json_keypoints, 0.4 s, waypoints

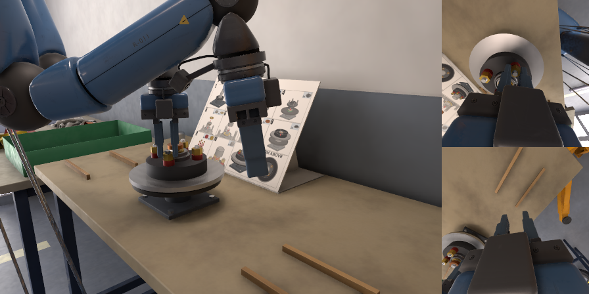R 456 -391 188, 15 -6 -99, -41 -91 -1, 31. L 386 -105 141, 0 0 -100, -97 24 0, 20. Base. Camera 246 -814 341, 33 90 -26, 94 -35 -2
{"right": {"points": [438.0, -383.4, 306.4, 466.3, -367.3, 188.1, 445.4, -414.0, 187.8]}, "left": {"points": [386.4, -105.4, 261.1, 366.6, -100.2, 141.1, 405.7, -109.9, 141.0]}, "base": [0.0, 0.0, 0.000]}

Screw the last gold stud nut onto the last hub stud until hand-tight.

{"right": {"points": [438.9, -383.6, 306.0, 467.0, -367.4, 187.6, 446.2, -414.1, 187.3]}, "left": {"points": [390.5, -107.3, 261.8, 381.3, -105.2, 141.7, 401.0, -109.1, 141.8]}, "base": [0.2, -0.2, 0.000]}
